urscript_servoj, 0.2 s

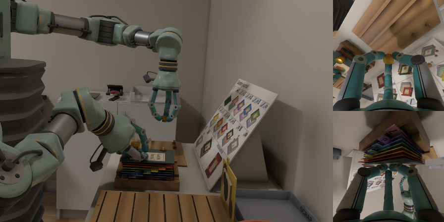R joints 32 31 -61 126 35 -74 -4, 468 -4 889, 62 53 -58, -35 85 40, 5, tips 0 -11 146, 9 5 147, -9 5 146. L joints 85 39 -91 88 -126 103 90, 550 231 939, 0 0 -100, 29 96 0, 19, tips 0 18 146, 16 -9 145, -15 -9 146. Torso joints 402. Base. Camera 414 -905 1168, 12 98 -18, 99 -11 6
servoj([0.5537, 0.5443, -1.0640, 2.2061, 0.6187, -1.2930, -0.0677]) # right
rq_move(246) # right
set_thumb([0.000, -0.011, 0.146]) # right
set_index([0.009, 0.005, 0.147]) # right
set_middle([-0.009, 0.005, 0.146]) # right
servoj([1.4904, 0.6742, -1.5963, 1.5322, -2.1939, 1.8018, 1.5751]) # left
rq_move(220) # left
set_thumb([0.000, 0.018, 0.146]) # left
set_index([0.016, -0.009, 0.145]) # left
set_middle([-0.015, -0.009, 0.146]) # left
set_torso([0.402])
set_base([0.000, 0.000, 0.0000])

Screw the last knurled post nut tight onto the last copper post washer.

servoj([0.5525, 0.5440, -1.0653, 2.2017, 0.6185, -1.2897, -0.0690]) # right
rq_move(240) # right
set_thumb([0.000, -0.016, 0.149]) # right
set_middle([-0.009, 0.006, 0.147]) # right
servoj([1.4645, 0.5462, -1.5570, 1.5536, -2.2454, 1.8493, 1.8835]) # left
rq_move(247) # left
set_thumb([0.000, 0.006, 0.140]) # left
set_index([0.002, -0.001, 0.137]) # left
set_middle([0.000, 0.001, 0.137]) # left
set_base([0.000, 0.000, 0.0002])
